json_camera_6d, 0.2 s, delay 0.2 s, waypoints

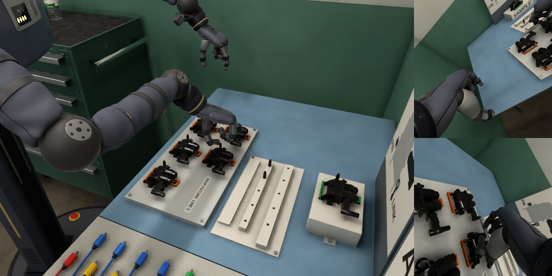R 46 19 852, 15 91 39, 97 -22 14, 8, tips 17 30 106, 18 64 108, 6 43 73, -10 40 64, -22 39 57. L 29 -260 1094, 3 81 58, -91 -22 34, 45, tips 15 -6 124, 15 -87 125, 6 -44 74, -10 -40 66, -22 -39 60. Base. Camera 552, -2 -81 -59
{"right": {"position": [0.046, 0.019, 0.852], "rotation": [-0.213, -0.354, 0.911, 0.966, -0.217, 0.141], "gripper": 0.008, "thumb": [0.017, 0.030, 0.106], "index": [0.018, 0.064, 0.108], "middle": [0.006, 0.043, 0.073], "ring": [-0.010, 0.040, 0.064], "little": [-0.022, 0.039, 0.057]}, "left": {"position": [0.029, -0.260, 1.094], "rotation": [-0.407, 0.541, -0.736, -0.913, -0.218, 0.344], "gripper": 0.045, "thumb": [0.015, -0.006, 0.124], "index": [0.015, -0.087, 0.125], "middle": [0.006, -0.044, 0.074], "ring": [-0.010, -0.040, 0.066], "little": [-0.022, -0.039, 0.060]}, "base": [0.000, 0.000, 0.000]}

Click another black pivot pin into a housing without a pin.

{"right": {"position": [0.110, 0.042, 0.782], "rotation": [-0.214, -0.359, 0.908, 0.966, -0.214, 0.144], "gripper": 0.009, "thumb": [0.018, 0.031, 0.106], "index": [0.018, 0.064, 0.108], "middle": [0.006, 0.044, 0.074], "ring": [-0.010, 0.040, 0.066], "little": [-0.021, 0.039, 0.059]}, "left": {"position": [0.029, -0.260, 1.094], "rotation": [-0.407, 0.541, -0.736, -0.913, -0.219, 0.345], "gripper": 0.044, "thumb": [0.015, -0.006, 0.124], "index": [0.015, -0.087, 0.126], "middle": [0.006, -0.044, 0.074], "ring": [-0.010, -0.041, 0.065], "little": [-0.021, -0.039, 0.060]}, "base": [0.000, 0.000, 0.000]}
